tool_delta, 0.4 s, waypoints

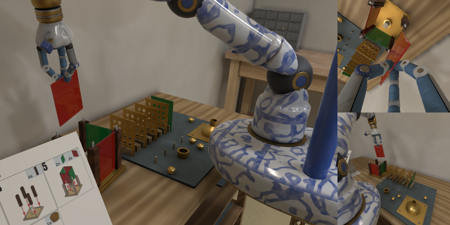R -262 239 767, 8 98 18, -93 1 37, 0, tips 0 -9 146, 5 4 146, -6 4 145. Base. Camera 542, 2 39 92, 100 -6 0

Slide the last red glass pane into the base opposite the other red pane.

R506502512500501502524t500523485i476484478m525484479 B500500500
